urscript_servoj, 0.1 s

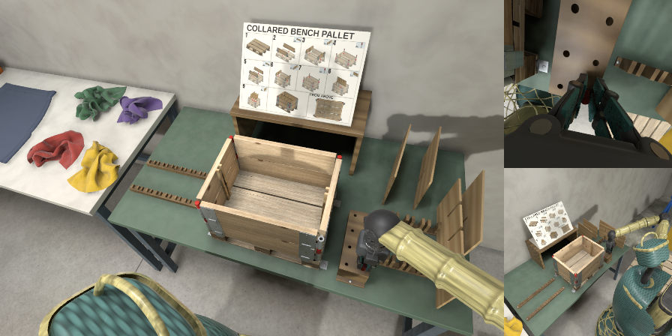R joints 140 59 38 131 -75 -71 53, 545 -287 107, -1 0 -100, 9 -100 0, 14. Torso joints 460. Base. Camera 136 -205 1062, 51 33 -79, 41 -90 -11
servoj([2.4447, 1.0267, 0.6642, 2.2833, -1.3129, -1.2342, 0.9275])
rq_move(224)
set_torso([0.460])
set_base([0.000, 0.000, 0.0000])

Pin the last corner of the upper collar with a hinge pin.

servoj([2.4497, 1.0269, 0.6652, 2.2837, -1.3089, -1.2374, 0.9269])
rq_move(232)
set_base([0.000, 0.000, -0.0003])
